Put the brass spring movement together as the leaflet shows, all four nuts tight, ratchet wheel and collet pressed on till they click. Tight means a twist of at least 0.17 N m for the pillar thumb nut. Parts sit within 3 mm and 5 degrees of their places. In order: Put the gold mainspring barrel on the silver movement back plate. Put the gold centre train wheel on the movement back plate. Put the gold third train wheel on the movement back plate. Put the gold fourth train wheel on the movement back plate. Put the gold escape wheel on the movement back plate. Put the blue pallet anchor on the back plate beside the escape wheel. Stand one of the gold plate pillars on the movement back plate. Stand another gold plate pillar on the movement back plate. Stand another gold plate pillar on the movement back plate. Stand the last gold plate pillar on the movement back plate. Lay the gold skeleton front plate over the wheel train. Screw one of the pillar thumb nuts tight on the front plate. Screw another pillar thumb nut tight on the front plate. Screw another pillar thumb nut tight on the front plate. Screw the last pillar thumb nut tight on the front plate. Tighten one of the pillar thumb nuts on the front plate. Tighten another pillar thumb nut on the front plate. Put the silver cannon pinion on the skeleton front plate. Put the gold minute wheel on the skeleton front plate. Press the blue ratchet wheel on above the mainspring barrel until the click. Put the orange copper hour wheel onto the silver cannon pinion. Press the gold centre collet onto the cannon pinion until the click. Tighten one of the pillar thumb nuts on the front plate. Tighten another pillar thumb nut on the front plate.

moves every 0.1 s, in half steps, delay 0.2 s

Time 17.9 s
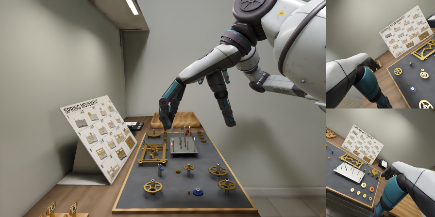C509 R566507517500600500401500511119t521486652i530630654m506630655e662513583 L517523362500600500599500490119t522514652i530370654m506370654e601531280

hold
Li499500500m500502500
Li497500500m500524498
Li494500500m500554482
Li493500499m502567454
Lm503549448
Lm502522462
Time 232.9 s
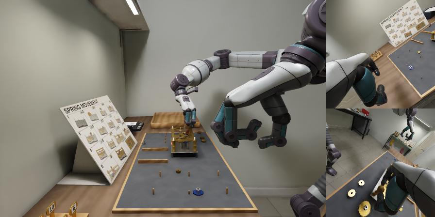C509 R529562498500600500514500401017t524532633i525585635m509554593e601473594 L537534342500600500599500488020t524470633i525414635m508446593e665484284

R502452516500474500500 L500486502
R503478522500466500500 L501474510
R503494524500462498500 L502472540500506500500
R503496522502462498500 L502478572500512500500
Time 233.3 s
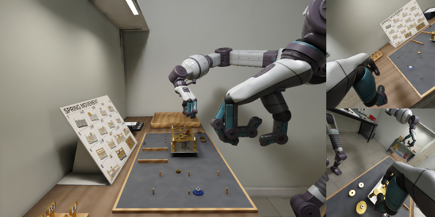C509 R530552501499600500531500405018t524531633i525585635m509554593e601471594 L538531343500600500599500488021t524471633i525413635m508446593e664484284

R503496522502462500500e481496480 L503488594500516500500
R503496522502462500500 L507498604500518500500e451472513
R505494522502460498500 L507500606502518500500e447468513
R505492522502460498500 L505498606502516500500e442468516
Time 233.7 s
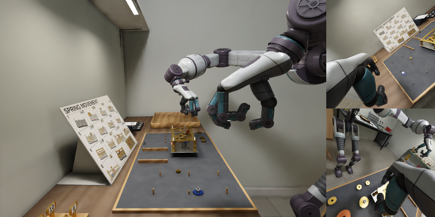C509 R531551506499600500556500417018t524531633i526585635m509554593e598471591 L539529362500600499597500477021t524471633i525413635m508446593e656479285

R505496522502462498500 L507500606502516500500e435468523
R503496524502462500500 L507500606500518500500e433466526
R505496523502462500500 L507500606500518500500e431468528
R503494522502462500500 L507500606502518500500e431470530
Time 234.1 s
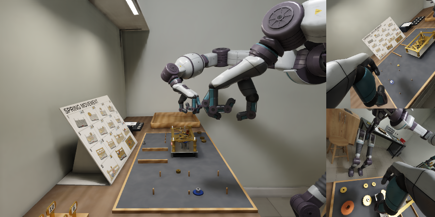C509 R532549510500600499578500437018t524531633i526585635m509554593e595471588 L540528385500600499594500465021t524471633i525413635m508446593e642472290

R503494522502462500500 L507500606502518500500e428466536
R505494522502462500500 L505500604502518500500
R505494523502462498500 L505500606502518500500
R503494522502462500500 L505498606502516500500e424474549
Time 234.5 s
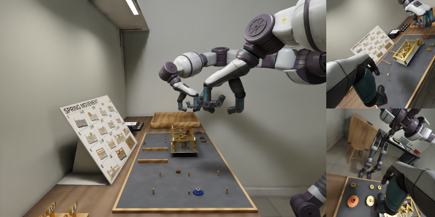C509 R533548515499600499592500461018t524531633i526585635m509554593e593470585 L542529407500600499588500453021t524471633i525413635m508446593e626465298

R503494522502460500500 L507500606502516500500e425470555
R505494522502460500500 L507498606502518502500e427472559
R507494521502462500500 L507500604500518500500e426480563
R505494522502462500500 L505500604502518500500e429478569
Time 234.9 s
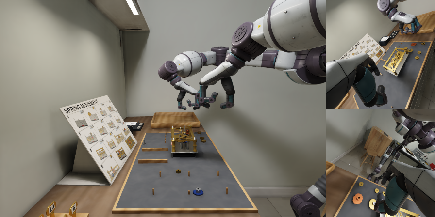C509 R534546520500600499599500489018t524531633i526585635m509554593e592469583 L543528431500600499581500442021t524471633i525413635m508446593e610458310

R503494524502462500500e499482494 L505502606502518500500e431482570
R503492524500462500500e501464492 L507498606502518502500e436482574
R505492522500462500500e503466494 L507500606502516502500e436488578
R505492522502462500500e504476497 L507500604500516500500e439488581
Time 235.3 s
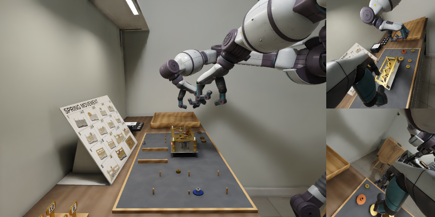C509 R534545525500600499598500518018t524531633i526585635m509554593e592464582 L544529454500600500573500432021t524471633i525413635m508446593e594454326

R505494522502462500500e505466495 L507500604500518500500e443492583
R503492522500462500500e508462497 L505502606502518502500e447496586
R505492522500464502500e510474503 L506516602502516502500e449504586
R505492522502464502500 L507532596502516500500e453514581
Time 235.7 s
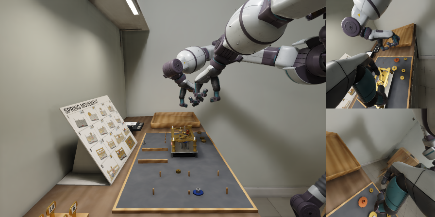C509 R535543530500600499589500545018t524531633i526585635m509554593e593458582 L546529477500600499564499423021t524471633i525413635m508446593e581451345

R505492523502462500500 L504558574502512500500e459532566
R505492523500462500500 L501582550502508502500e465550551
R505494522500462500500 L501600524e473560526
R503492520502462502500e509496509 L503606506e480568513
